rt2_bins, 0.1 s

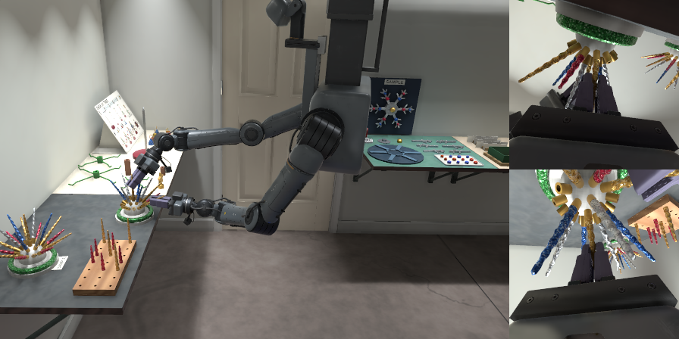R 754 70 905, 41 59 -69, -82 57 -1, 9. L 666 66 846, 99 12 6, -12 99 -6, 10. Base. Camera -51 1368 1594, 22 -90 -39, -97 -25 3

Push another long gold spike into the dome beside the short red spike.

0 128 128 128 128 128 128 255 128 125 128 129 128 137 255 128 128 128
